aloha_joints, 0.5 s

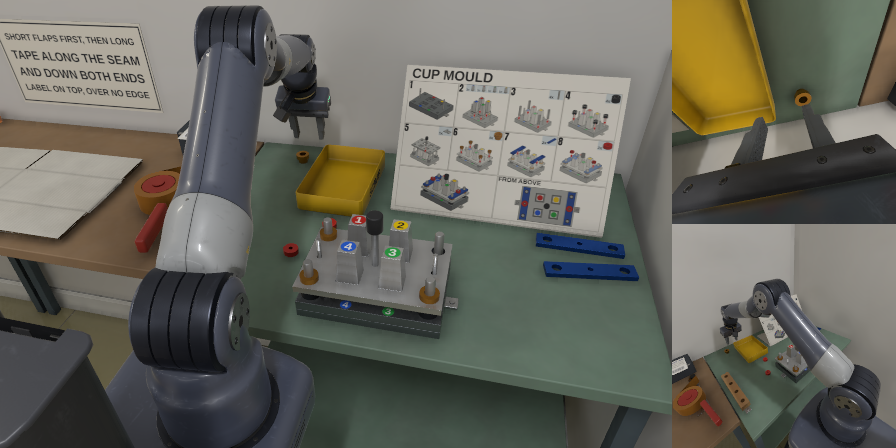R joints -7 59 47 1 54 1, 741 86 109, 33 6 -94, -10 99 3, 47. Torso joints 526. Base. Camera -297 -297 681, 76 24 -61, 27 -96 -5
[-0.120, 1.031, 0.829, 0.022, 0.941, 0.013, 0.43, 0.526, 0.000, 0.000, 0.000]

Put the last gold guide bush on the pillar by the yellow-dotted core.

[-0.146, 1.264, 0.525, 0.104, 0.987, -0.282, 0.43, 0.526, 0.000, 0.000, 0.000]
